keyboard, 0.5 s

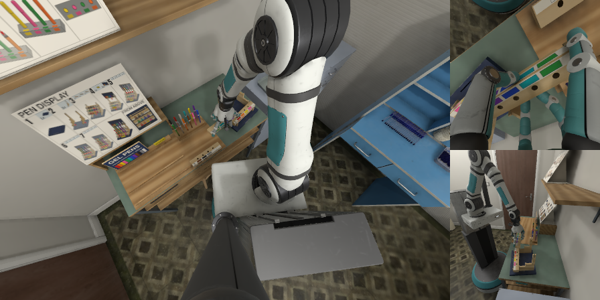R -13 732 458, -9 99 9, -67 -13 73, 40, tips 0 -28 147, 94 -30 143, 16 23 146, -16 23 146, -98 -32 141. Base. Camera 1706, 0 93 36, 100 0 0

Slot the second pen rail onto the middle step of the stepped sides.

> d88 f1 w96 q4 x15 index -5 1 2 middle 1 -1 0 ring -1 -1 1
